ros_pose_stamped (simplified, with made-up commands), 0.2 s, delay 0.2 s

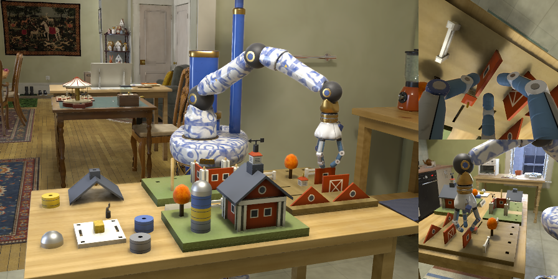R 422 464 76, 0 0 -100, 93 36 0, 30, tips 0 -23 147, 20 12 147, -20 12 147. Base. Camera 2021 96 488, -98 -3 -21, -3 100 2
pose: {position: {x: 0.4222, y: 0.4640, z: 0.0756}, orientation: {x: 0.566, y: 0.824, z: 0.002, w: 0.000}}
gripper: {position: 0.0300}
thumb: {thumb_x: 0.0000, thumb_y: -0.0229, thumb_z: 0.1468}
index: {index_x: 0.0196, index_y: 0.0119, index_z: 0.1468}
middle: {middle_x: -0.0199, middle_y: 0.0119, middle_z: 0.1468}
base: {forward: 0.0000, left: 0.0000, turn_left: 0.000}

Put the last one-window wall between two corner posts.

pose: {position: {x: 0.4228, y: 0.4652, z: 0.0534}, orientation: {x: 0.566, y: 0.824, z: 0.002, w: 0.000}}
gripper: {position: 0.0303}
thumb: {thumb_x: 0.0000, thumb_y: -0.0227, thumb_z: 0.1467}
index: {index_x: 0.0200, index_y: 0.0125, index_z: 0.1464}
middle: {middle_x: -0.0192, middle_y: 0.0116, middle_z: 0.1460}
